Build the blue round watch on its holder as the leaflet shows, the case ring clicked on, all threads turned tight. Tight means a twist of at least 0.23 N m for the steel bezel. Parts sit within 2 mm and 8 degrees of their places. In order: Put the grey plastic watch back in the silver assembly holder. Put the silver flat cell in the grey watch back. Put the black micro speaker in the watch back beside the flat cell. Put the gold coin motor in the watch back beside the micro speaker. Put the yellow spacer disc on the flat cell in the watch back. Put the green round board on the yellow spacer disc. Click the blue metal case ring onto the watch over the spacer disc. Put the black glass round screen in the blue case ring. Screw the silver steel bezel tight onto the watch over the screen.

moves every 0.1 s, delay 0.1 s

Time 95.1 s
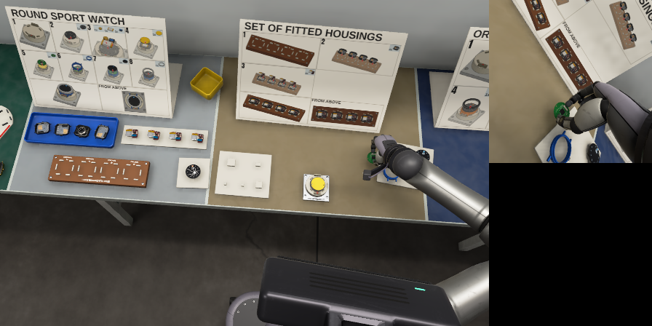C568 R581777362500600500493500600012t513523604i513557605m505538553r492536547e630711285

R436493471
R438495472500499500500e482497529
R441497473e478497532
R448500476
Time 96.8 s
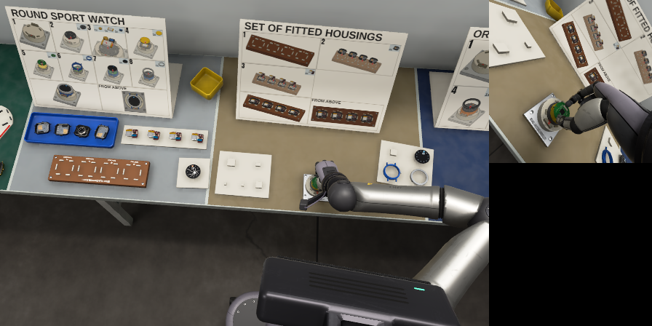C568 R547778347500600500491500600012t513523604i513557605m505538553r492536547e618709303

R499505500500501500500
R499504500
R499503500
hold
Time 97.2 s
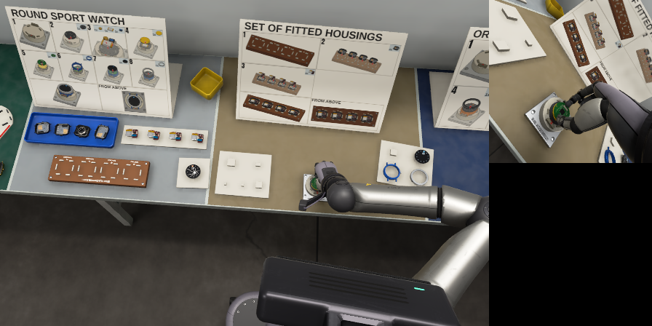C568 R547780347500600500491500600012t513523604i513557605m505538553r492536547e617710303

R499501499
hold
hold
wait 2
Rt500505499
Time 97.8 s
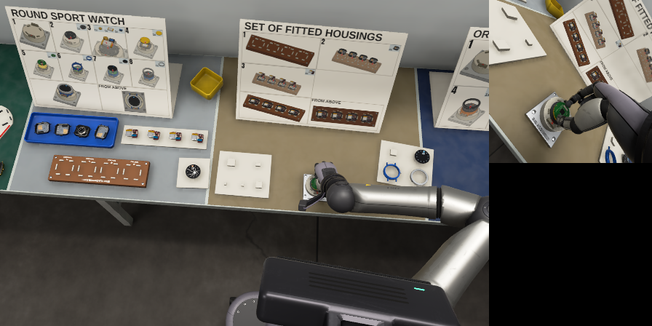C568 R547780347500600500492500600012t513523604i513557605m505538553r492536547e617710303

Rt500502499i500497499m500499502r500500502
Rt500497500i500502500m500498506r500499504
Rt500494501i500505501m500499506r500498508
Rt500493501i500506501m500500505
R499500500t500493501i499505501m500500505r500499505
Rt500496500
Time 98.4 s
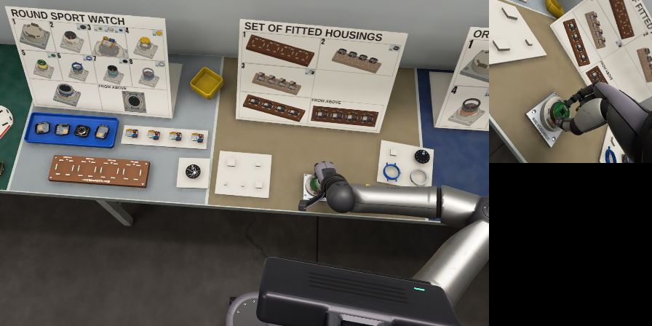C568 R547780347500600500492500600019t513518605i513562605m505536560r492534554e617710303

Rt500499500i499500500m500500502
Rt500501500i500499500
hold
hold
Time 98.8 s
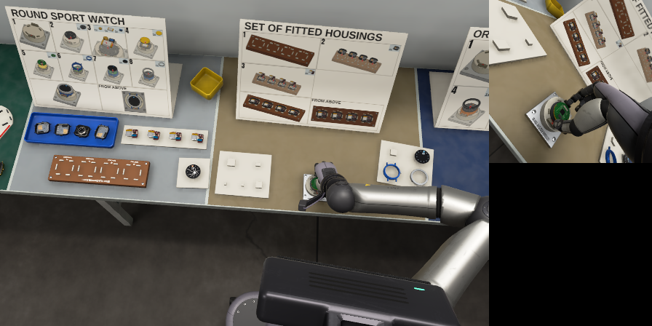C568 R547780347500600500492500600021t513516605i512563606m505536562r492533556e617710303

R499496499
R500493499t500497500i500503500
R504489500500503500500t500493500i500507500
R510487502500507500500
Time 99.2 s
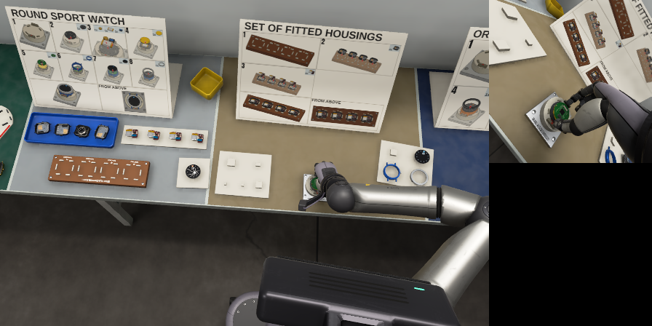C568 R547779347500600500492500600023t513515605i513564606m505536562r492533556e618710303

R520488504500514500500
R529490505500520500500
R539493507500524500500
R546495508500527500500
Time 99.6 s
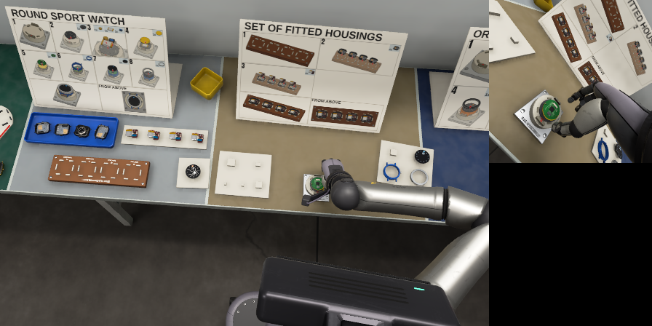C568 R553776348499600500506500600031t513510605i512569606m505536562r492533556e621709300

R551498510500528499500
R554500510500528499500e516508479
R555501511500528499500e513508481
R555503510500528500500
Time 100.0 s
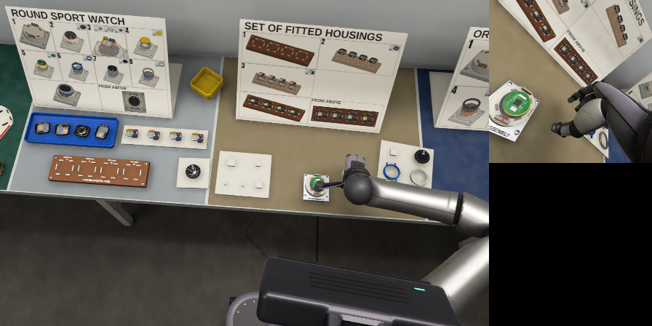C568 R568775351500600500534500594031t513510605i512569606m505536562r492533556e625710293

R555504510500528500500
R554505510500528500500
R550506509500528499500
R545507508500528499500
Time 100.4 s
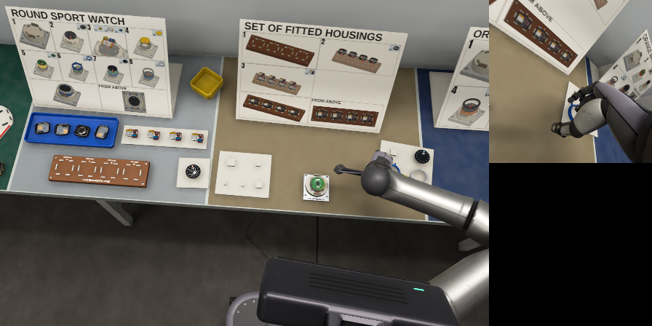C568 R585777354499600500560501580031t513510605i512569606m505536562r492533556e628712289

R538508507500528499500
R531508506500527499500
R521508504500525500500
R514508503500521499500
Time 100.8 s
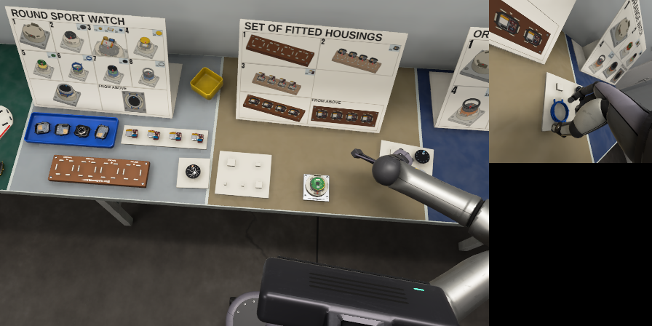C568 R597779357500600500580500559031t513510605i512569606m505536562r492533556e628712290

R507506501500514500500
hold
hold
hold
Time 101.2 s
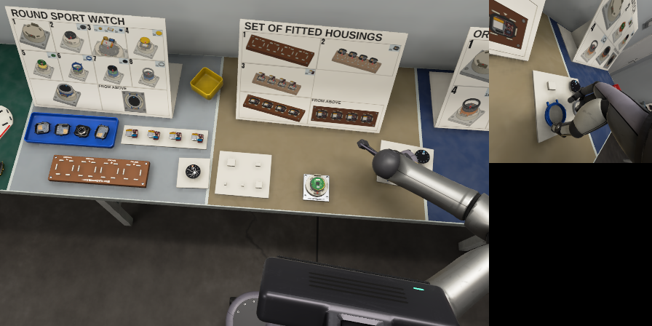C568 R600781357499600500589501547031t513510605i512569606m505536562r492533556e626712292

hold
R499502499500504499500
R498505499500506499500
R498507499500506499500
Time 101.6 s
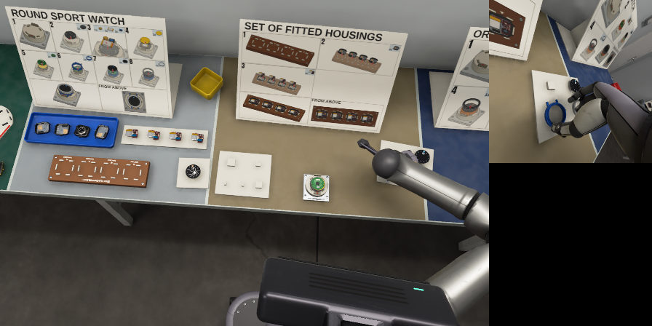C568 R600782357500600500590500544031t513510605i512569606m505536562r492533556e626712293

R499508500
R499507500
R500505500
R499503499
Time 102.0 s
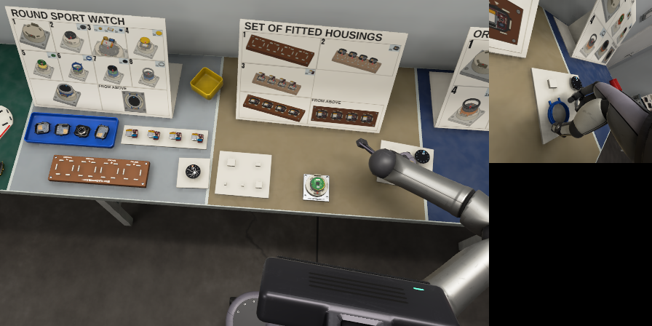C568 R600784357500600500591500541031t513510605i512569606m505536562r492533556e625713294

hold
R499500499
Rt500505500i500497500
Rt500506500i500496500
Rt500506500i500495500
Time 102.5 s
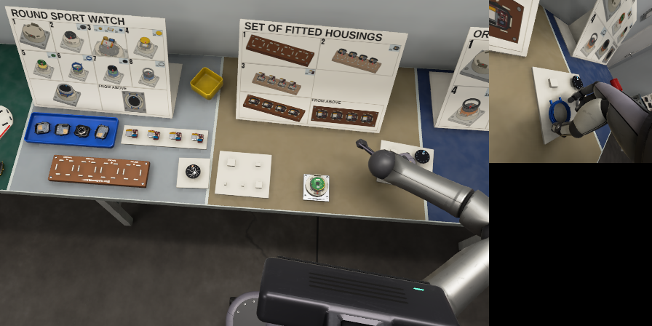C568 R600785357500600500591500541028t513512605i512568606m505536562r492533556e625713294

Rt500505500i500495500
Rt500501500i500494500
Rt500503499i500496499
Rt500507499i501493499m500500498r500501498
Rm500500497r500500498
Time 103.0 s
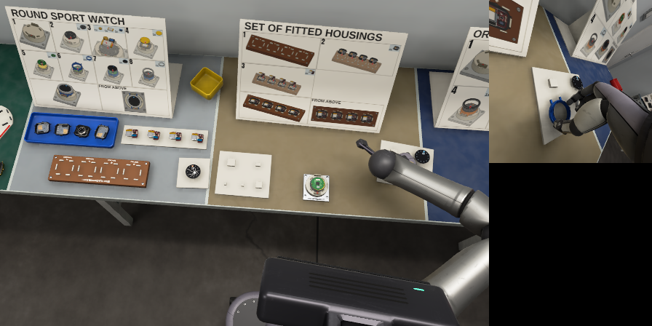C568 R600785357500600500591500541020t513517604i513562605m505536562r492534555e625713294

Rt500508499i501492499r500500497
Rt501508498i501492498m500500497
Rt501508498i501491498r500500498
Rt501509498i501489498m500500497r500500498
Rt501510498r500500498
Rt501512498i501487497m500500497r500500498
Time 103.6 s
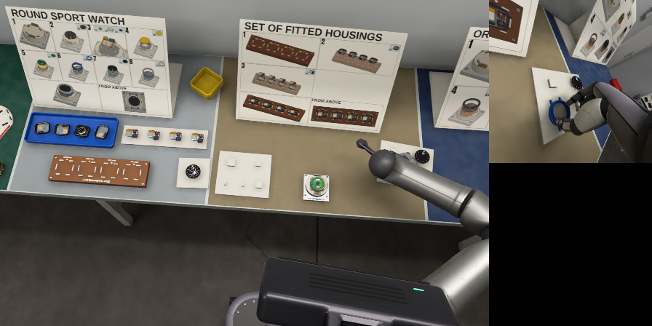C568 R600785357500600500591500541015t513520604i513559605m506536557r492534551e625713294

hold
Rt501512497m500500498r500501498
R499498500
R499494500
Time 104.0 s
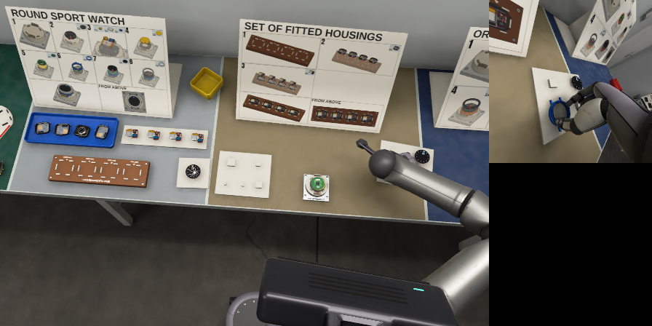C568 R600785357500600500591500541015t512520604i512559605m506536554r492535549e625713294

R499490499m500501499r500501499
R498486499500498500500e504499494
R495487499500492500500
R493488498500485500500m500501499r499501499
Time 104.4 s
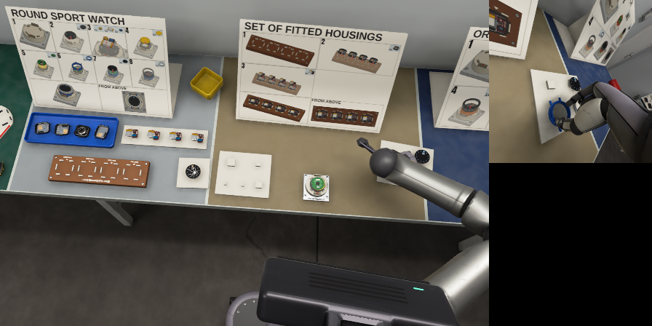C568 R600781357500600500590500543016t512520604i512559605m506537553r492535548e626712293

R490491498500479500500
R488492497500475500500
R486493497500473500500
R484494497500473500500
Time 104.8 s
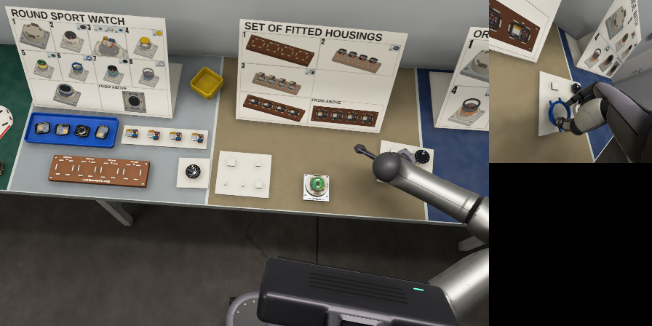C568 R597779356500600500578500563016t512520604i512559605m505538553r491536547e628712289

R483494497501473500500
R482494496500473500500
R481495496500472500500
R479495496500472500500
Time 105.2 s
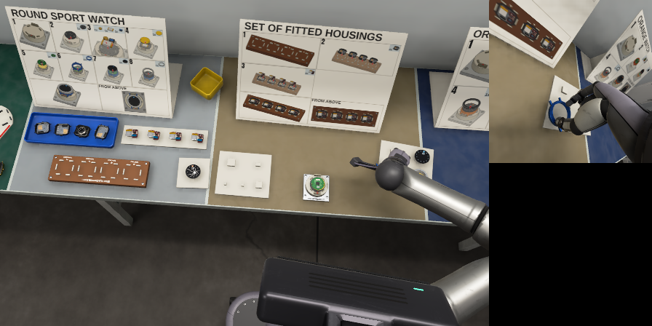C568 R592777355500600500557500582016t512520604i512559605m505538553r491536547e630712285

R479495496500472500500
R478495496500472500500
R478495496500473501500
R478495495500473501500
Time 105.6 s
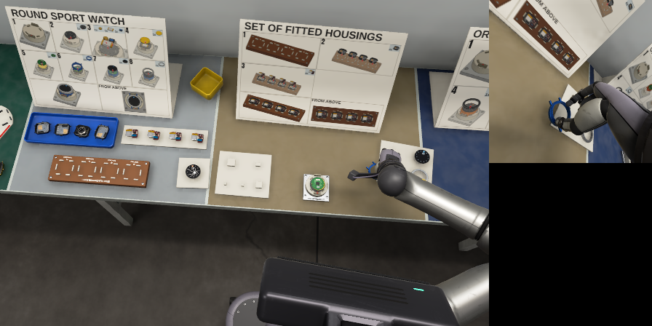C568 R585776354500600500530500595016t512520604i512559605m505538553r491536547e632712282

R478496495500473501500
R477496495500472500500
R477496495501472500500
R477496496501472500500
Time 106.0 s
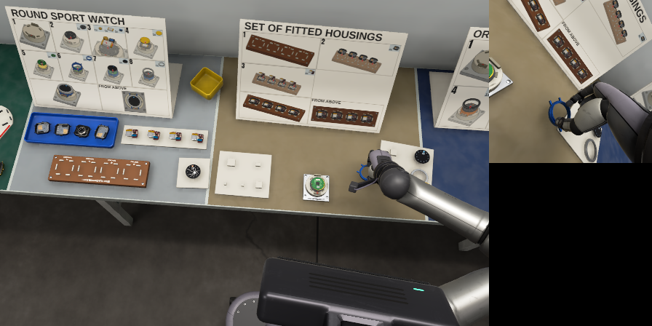C568 R579775353500600500502500600016t512520604i512559605m505538553r491536547e632712280

R478496496500473500500
R478497496500473500500
R478497496500472500500
R477497496500472501500
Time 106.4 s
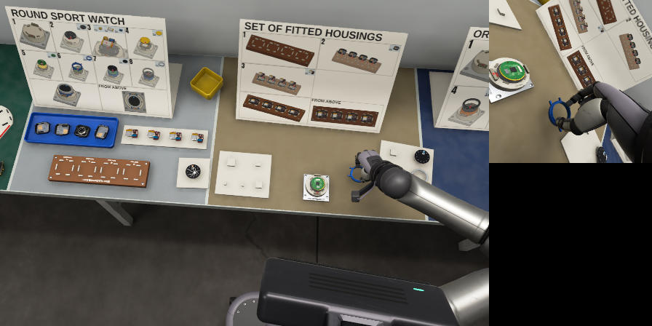C568 R572774352500600500473500596016t512520604i512559605m505538553r491536547e632712280

R477497496500472501500e499500504
R477497496500473500500
R478498496500473500500
R478498496500473500500
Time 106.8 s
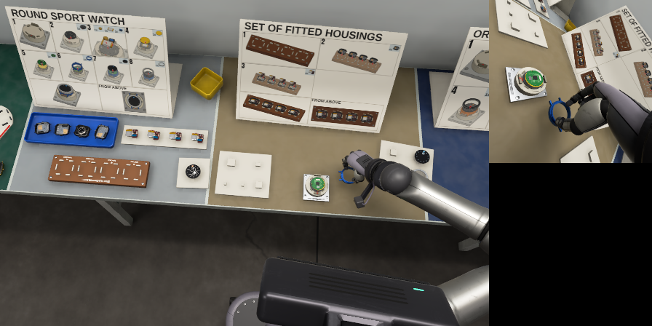C568 R566774351500600500447500585016t512520604i512559605m505538553r491536547e631711282

R478498495500472500500
R478498495500472500500
R478499496501472501500
R480499496501472501500
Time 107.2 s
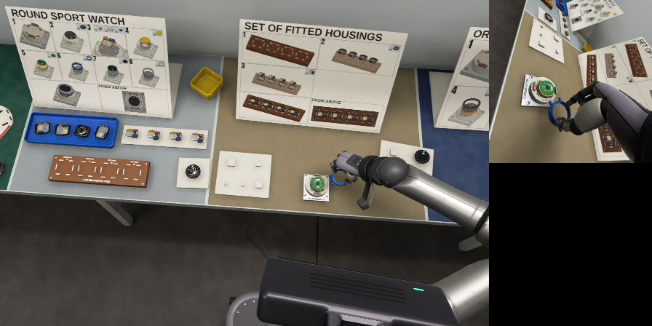C568 R559773349500600500424500566016t512520604i512559605m505538553r491536547e629710286

R481499497500472501500
R482499497500472500500
R483500497500472500500
R484500497500472500500
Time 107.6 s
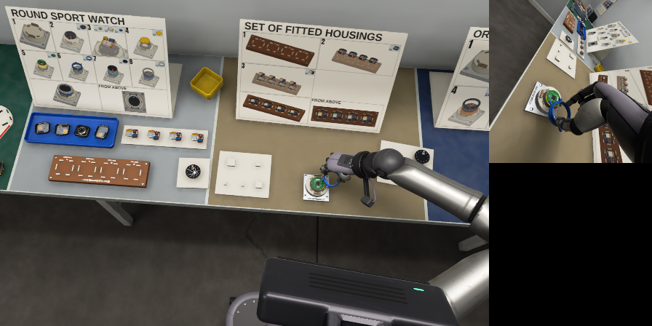C568 R554773348500600500409500541016t512520604i512559605m505538553r491536547e626709291

R485501497500472500500
R486501497500473500500e489507517
R487501497500473500500e489510517
R489501497501472501500e488510517
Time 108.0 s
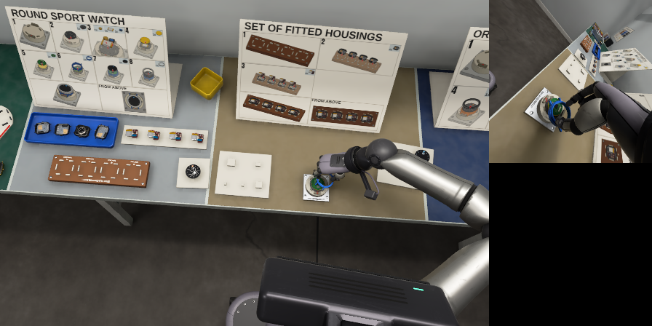C568 R550774348500600500401500513016t512520604i512559605m505538553r491536547e623711297

R491502498500472501500
R492502498500472501500
R493502498500473500500
R494502498500473500500
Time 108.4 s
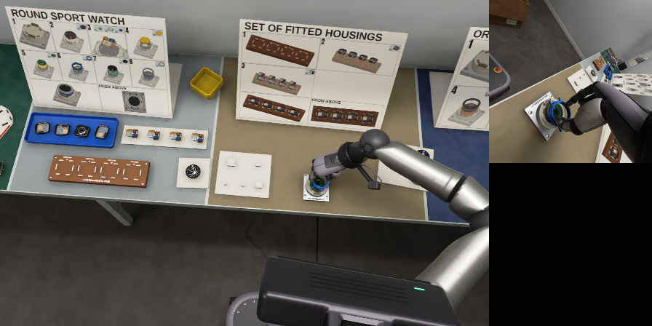C568 R547775347500600500401499484016t512520604i512559605m505538553r491536547e619713302

R495502499500475500500
R497502499501479500500
R498501499500486500500
R499501499
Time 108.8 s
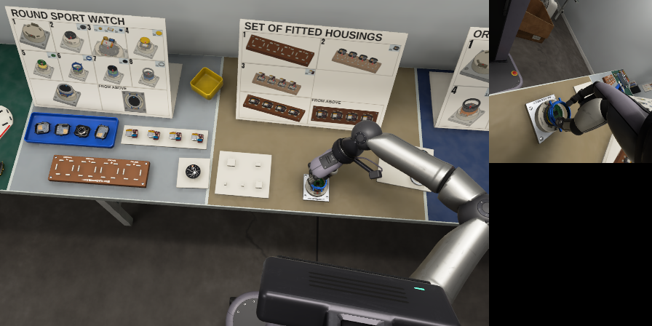C568 R546775347500600500408500461016t512520604i512559605m505538553r491536547e615714306

hold
hold
hold
hold
R499499500501505500500
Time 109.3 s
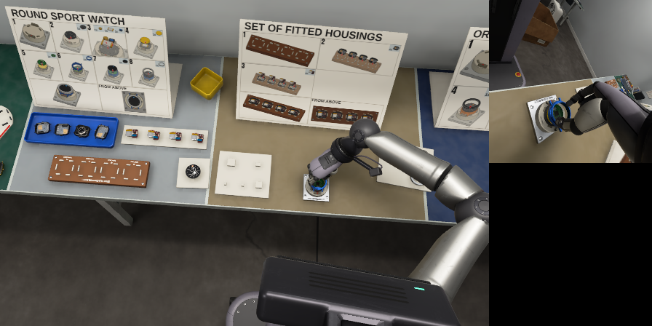C568 R546776347500600499409499459016t512520604i512559605m505538553r491536547e614714307

R499499500501511500500
R499499499500521500500
R499499499500529500500
R499499499500540500500e519494479
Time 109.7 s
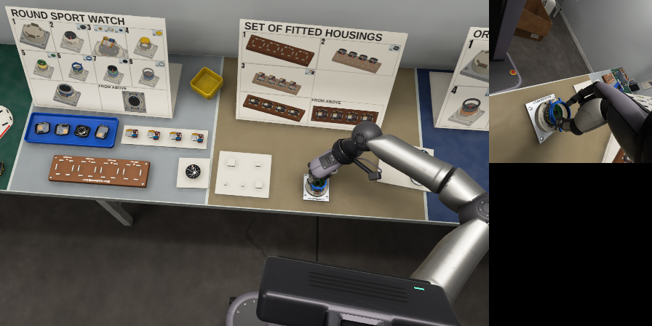C568 R546776347500600500403500475016t512520604i512559605m505538553r491536547e617713304

R499499500500549500500
R499499499500554500500
R499499499500555500500e513483481
R498498499500553501500
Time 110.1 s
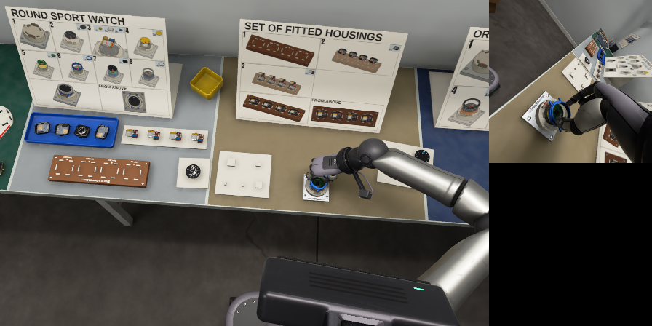C568 R547776347501600500404501527016t512520604i512559605m505538553r491536547e622709298

R498498499500552501500e505493491
R497498499500552501500
R498499500501555501500
R498498501502558501500
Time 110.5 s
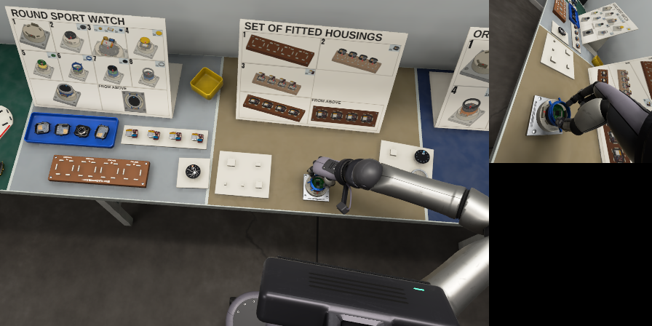C568 R547776347502600498431502573016t512520604i512559605m505538553r491536547e623707296

R498497502502561501500e488506518
R498497503502562501500
R499497503502562501500
R499498502502562500500
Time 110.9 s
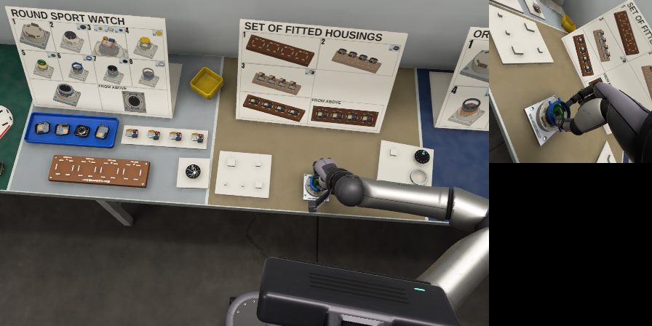C568 R546776347500600498488502599016t512520604i512559605m505538553r491536547e618709302

R499498501502561500500e459504536
R499499500501561499500
R499499500501561499500
R500499499500559499500
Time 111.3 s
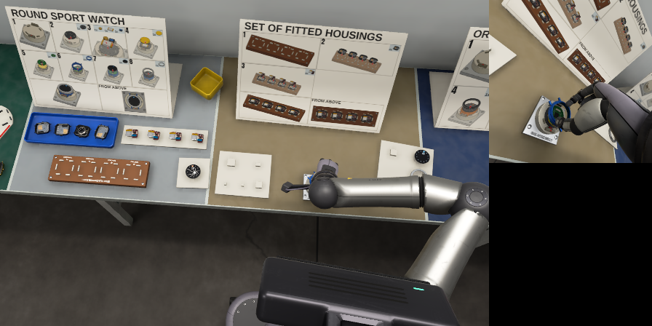C568 R546776348499600499549501587016t512520604i512559605m505538553r491536547e606710313

R499499499500552499500e460495522
R499499498500543499500e465486516
R499499499500533499500e471481511
R500499499501524499500
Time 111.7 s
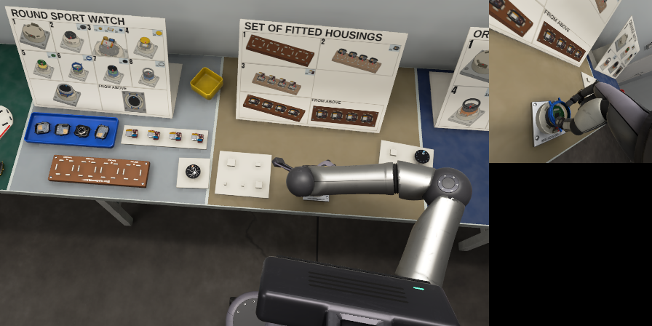C568 R546776348500600500585501553016t512520604i512559605m505538553r491536547e595707318

Re489489503
R500499499500507500500
hold
hold
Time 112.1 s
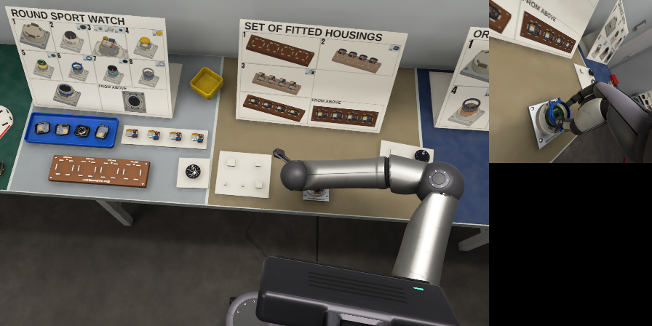C568 R547776347500600500591500542016t512520604i512559605m505538553r491536547e592705319

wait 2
R500501499503501501500
R500504497505502502500
R500506496507502503500
R500507496507502504500
